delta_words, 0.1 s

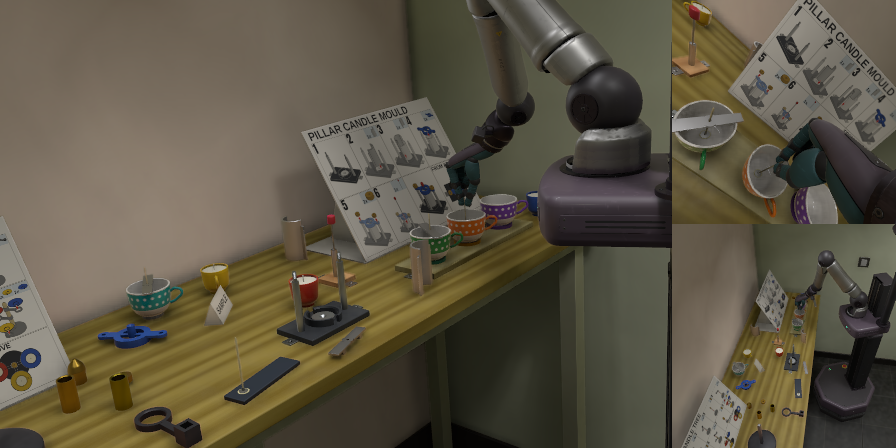R 229 481 1664, -3 100 3, -78 -5 63, 0, tips 15 37 125, 17 51 126, 6 44 73, -10 40 64, -22 39 59. Base. Camera 590, -3 29 96, 99 10 0

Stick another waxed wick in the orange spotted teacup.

R down 1t500501500i500501500m500500501r500500500l500500500
